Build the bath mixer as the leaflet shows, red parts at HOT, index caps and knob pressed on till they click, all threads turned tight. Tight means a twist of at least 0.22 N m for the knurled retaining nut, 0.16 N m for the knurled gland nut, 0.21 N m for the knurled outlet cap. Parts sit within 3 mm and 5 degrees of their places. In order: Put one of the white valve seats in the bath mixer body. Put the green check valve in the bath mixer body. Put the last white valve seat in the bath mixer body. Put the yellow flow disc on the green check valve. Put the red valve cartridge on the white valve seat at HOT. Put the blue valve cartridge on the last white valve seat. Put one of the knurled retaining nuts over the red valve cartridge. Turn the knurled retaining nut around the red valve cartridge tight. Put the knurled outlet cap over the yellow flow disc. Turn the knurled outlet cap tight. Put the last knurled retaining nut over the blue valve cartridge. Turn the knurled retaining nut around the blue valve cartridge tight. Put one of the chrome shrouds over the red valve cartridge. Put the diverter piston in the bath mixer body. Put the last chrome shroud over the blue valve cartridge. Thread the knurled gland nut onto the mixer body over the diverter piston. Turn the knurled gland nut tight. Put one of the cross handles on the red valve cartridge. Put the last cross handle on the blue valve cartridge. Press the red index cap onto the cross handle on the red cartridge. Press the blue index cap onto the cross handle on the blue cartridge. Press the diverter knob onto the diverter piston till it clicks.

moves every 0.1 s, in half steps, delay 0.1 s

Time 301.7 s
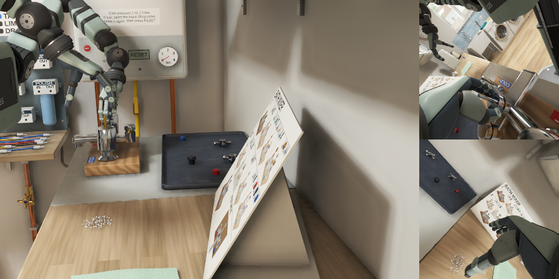C515 R438546497501600500600499499081t513490603i518589604m503590605r489590602e378488443 L424577593496600493515507599028t513480604i520440605m505440605r492466551e386487651

L498500500498610494500t500481494i499512497m500508497r500500498
L498500500498610494500t501481494m500509497r500499498
L498500498496606492500t501486497i499509498m500507498
L496500500496592494500t500496500i499502500m500502500r500500501
L496500500498564496500t500501500i500499500m500499500
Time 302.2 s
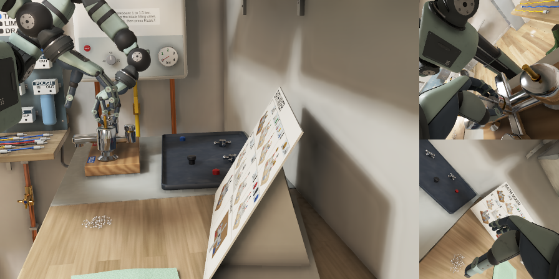C515 R438546496500600500600500499081t513490603i518589604m503590605r489590602e377488443 L425577592496600493592506538027t513480604i521440605m505440605r492465548e402480621

L498500502500506500500
L498500502500458502500t499500500i500498500m500498500
L498502506500448502500t499500500m500498500
L496500506502456502500t500501500i499498500m500498500
L496500500502462502500
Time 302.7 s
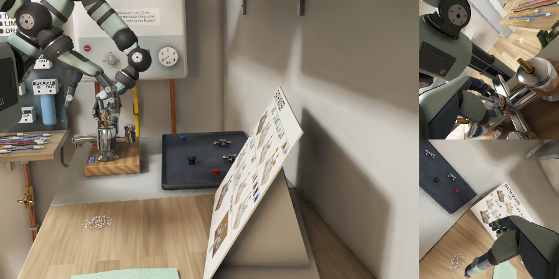C515 R438546497501600500600499499081t513490603i518589604m503590605r489590602e377488443 L425577592496600493593506536032t513483605i520438605m505438605r492466550e403480620

L498498498502462502500i500499500
L498498498500462502500t500501500r500501502
L498500500500458502500
L498500502502432504500
L498498504504404506500r500500501
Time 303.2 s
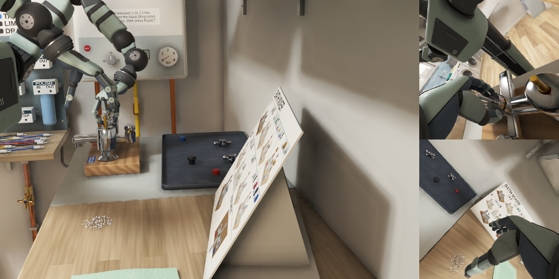C515 R438546496501600500600500499081t513490603i518589604m503590605r489590602e377488443 L425577592496600493573507568035t513484604i520436605m505437605r492466551e399482633

L496498504504392506500
L496498500502394506500t500498500i500502500m500502500r500500504
L498498498502410506500t500495500i500505500m500505500e440516554
L500498498502436504500i500505500
L500500500500494500500t500498500i500506500m500499500
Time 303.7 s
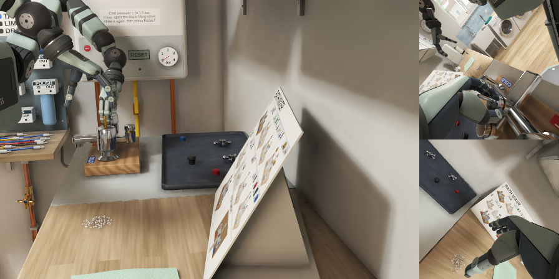C515 R437546497501600500600499499081t513490603i518589604m503590605r489590602e377488443 L424577593496600493490506599032t513482604i520438605m505438605r492467554e381487654

L500500500498550496500t501494499i499503499m500502499
L500502500498586494500t502486497i499507499m500506498r500500498
L498500500498604494500t501480494i498509497m500510497
L498500498498610494500t501479494i498512497m500510497r500500497
L496500498496610492500i498513497m500511497
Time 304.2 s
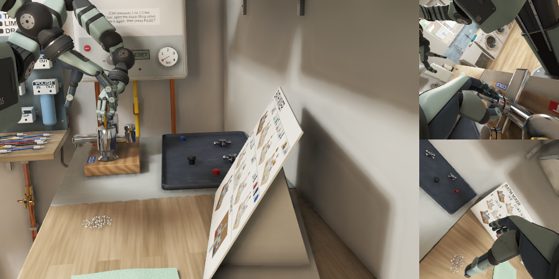C515 R438546497500600500600500499081t513490603i518589604m503590605r489590602e378488443 L425577593496600493535507594028t514480604i520439606m505439605r492467554e390485646

L496500500496610492500r500500498
L496500500498606494500t500486496i499509498m500507498
L496500500498592496500t500496499i500502499m500502499r500500501
L498500500498564496500t501500500i500499500m500499500
L498500502500506498500i500498500e502500482
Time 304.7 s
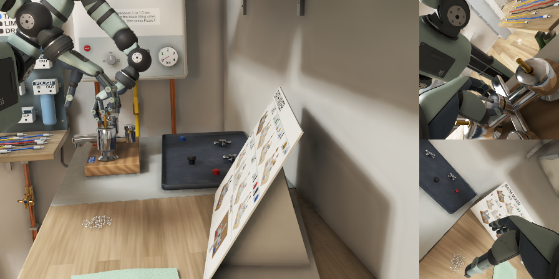C515 R438546496500600500600500499081t513490603i518589604m503590605r489590602e377488443 L425577592496600493597505523028t514481604i520440605m505440605r492467552e403479614

L498500504500450502500t499500500m500498500e498510566
L496500506502414504500t499500500i500499500
L496500506502396506500t500501500i500498500m500498500
L496500502502392508500e450532634
L498498500502392508500i500499500
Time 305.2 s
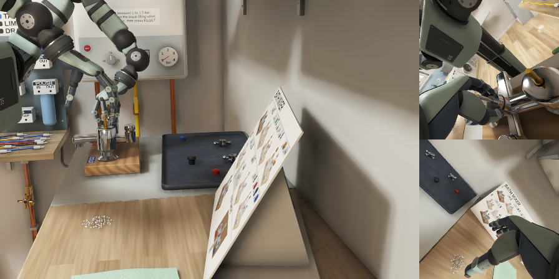C515 R438546497500600500600500499081t513490603i518589604m503590605r489590602e377488443 L425577593497600493577507564033t513483605i520437605m505437605r492467553e399481630

L498498498504390506500
L498498498504394506500t499498500i500502500m501502500r500500503
L498498498502408506500t499495500i500505500m501505500
L498498500502436504500t499500500
L498498500500494500500i500505500m499500500
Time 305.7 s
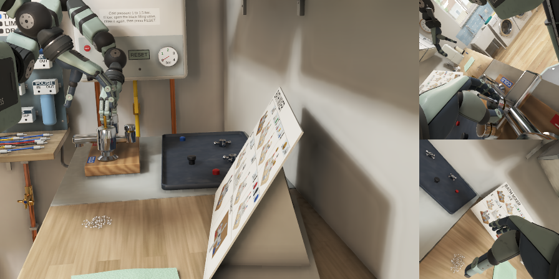C515 R438546497501600500600499499081t513490603i518589604m503590605r489590602e377488443 L424577592496600493490507599032t513482605i520438605m505438605r492467555e381486653

L500500500498550496500t501495499i499502500m500503499
L500502500498586494500t501485497i499505499m500507498r500500498
L498500500498604494500t502477493i499510497m500511496
L498500500498610494500t501476493i499512497m500511496r500500497
L498500498496610492500t501478493m499512496
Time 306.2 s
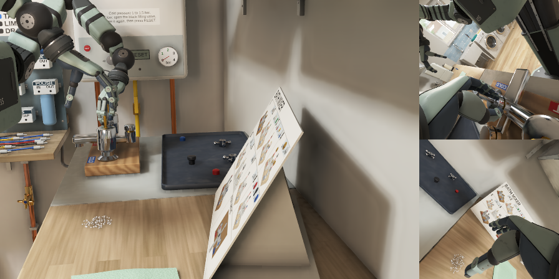C515 R438546497500600500600500499081t513490603i518589604m503590605r489590602e378488443 L425577593496600493534507594029t513480604i520439605m505439605r492466554e390485645

L496498500496610492500r500500498
L496498500496606494500t500485496i499509498m500508497
L496500500498592494500t500496499i500502499m501502499r500500501
L496500500498564496500t501500500i500499500m501499500
L496498502500506500500t501500500
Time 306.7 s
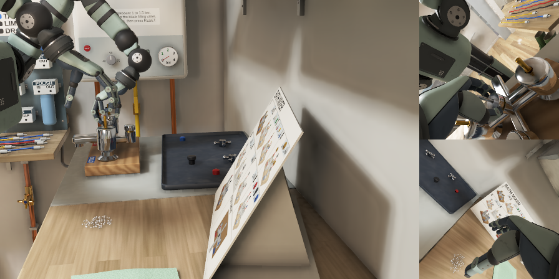C515 R438546496500600500600500499081t513490603i518589604m503590605r489590602e377488443 L425577592496600493597505523029t512481604i520439605m505439605r492467552e403478613

L498500504500450502500t500499500i500498500m500498500
L498502506502414504500t499500500
L498500506502396506500t500501500i500497500m500497500
L496498502502390506500i500499500m500499500
L496498500504390506500
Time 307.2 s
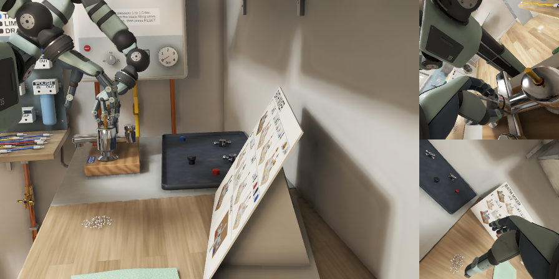C515 R438546497500600500600500499081t513490603i518589604m503590605r489590602e377488443 L425577593497600493577507563034t513483605i520436605m505436605r492466553e400481630

L498498498504390508500t500501500e432522592
L498498498502396508500t499498500i500502500m500502500r500500502
L498498500502410506500t499495500i500505500m500505500
L498498500502430504500
L500498500500460502500t500499500i499500500m500501500
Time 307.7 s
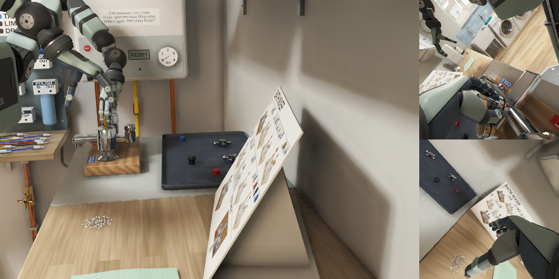C515 R438546497501600500600499499081t513490603i518589604m503590605r489590602e377488443 L424577593496600493490506599032t512482605i520437605m505438605r492467555e382486652

Lt502491498i499503499m500504498r500500499
Lt503484496i499506499m500507498r500500497
Lt502490498i499504500m500504499
Lt502488497i499505499m500504499
Lt502486496i499507498m500506498r500500498
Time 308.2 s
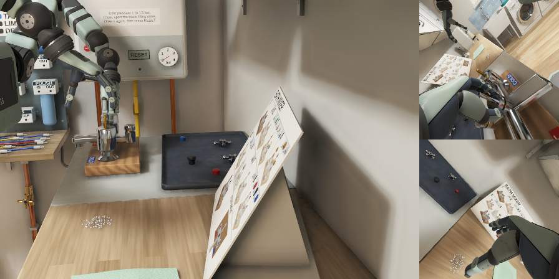C515 R438546497500600500600500499081t513490603i518589604m503590605r489590602e378488443 L425577593496600492473506596028t512480604i520439605m505440605r492466553e378486654

L498500498500518498500t502485496r500500498
L498500498500548496500t502484496i499508499m500508498r500500498
L498500498500576496500r500500498
L496500498498596494500r500500498
L496500498496608494500t501483495i499509498r500499498
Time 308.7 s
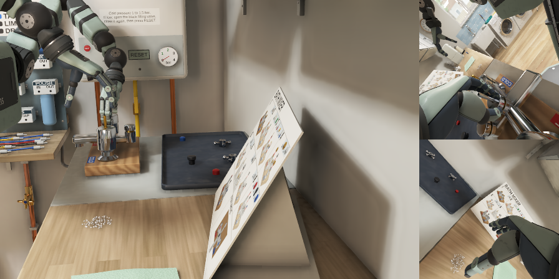C515 R438546497501600500600499499081t513490603i518589604m503590605r489590602e378488443 L425577593496600493505507600028t513480604i520439605m505440605r492466550e385485650

L496500498496610494500t502481495i499510498m500509497
L496500500496610492500t502479493i499511497m500510496r500499499
L494500500496610492500r500499499
L494500502498600494500t498490498i500506499m500505499
L496498504500476502500t496501500i500501500m500499500r500501500
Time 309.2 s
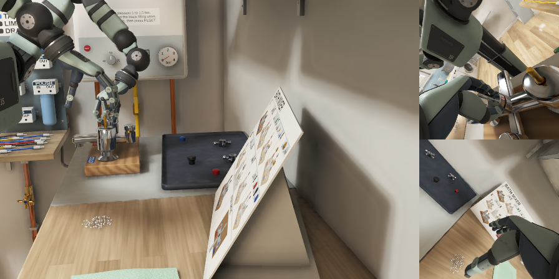C515 R438546496500600500600500499081t513490603i518589604m503590605r489590602e377488443 L425577592497600493588506547027t518479604i519438605m505441605r492465548e402480623

Li501500500r500501501
Lt496500500i500499500m500496501
Lt499500500i500499500
Lt500502500i500499500m501499500
Lt500502500i500498500
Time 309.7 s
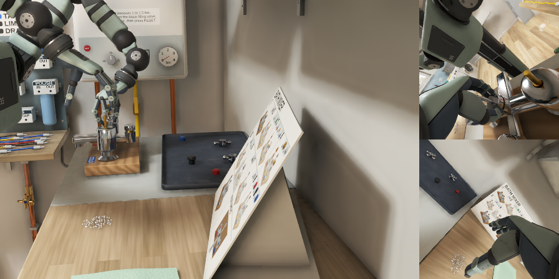C515 R438546497501600500600499499081t513490603i518589604m503590605r489590602e377488443 L424577593497600492583507556032t514481604i520437605m504437606r492466549e401481627

L498500498500498498500t500504500i500497500m501498499
L496500502500494500500t500503500i500498500
L496500504500488500500t500502500i500501500m500498500
L498500502500480500500i500501500r500500503
L498500500502464502500t499501500r500501505
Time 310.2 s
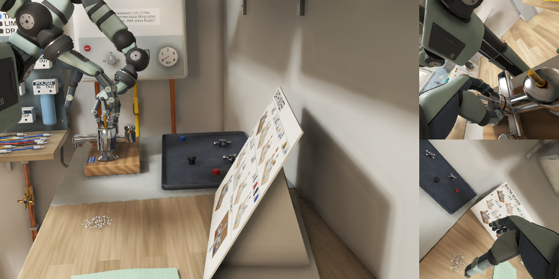C515 R438546497501600500600499499081t513490603i518589604m503590605r489590602e377488443 L425577592497600492580507560038t514485604i520435605m506435605r492466549e400481629

L498500498502452504500
L496500500500448504500r500500504
L496498502500452502500t499498500i500502500m500502500
L498498502500474502500t500495500i500505500m500505500
L498498500500496500500t500495500m500505500r500500501
